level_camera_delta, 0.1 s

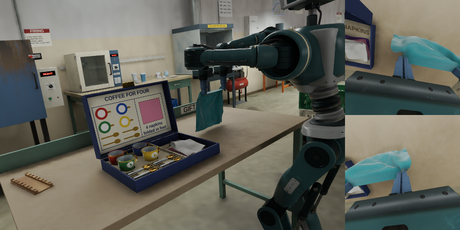R 271 214 1420, -1 100 0, 75 1 66, 2. L 147 214 1311, 0 100 1, 75 -1 66, 2. Base. Camera 449, -2 24 97, 100 10 0

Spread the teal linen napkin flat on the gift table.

R513515489500500499498 L510516486499500500498 B500500500
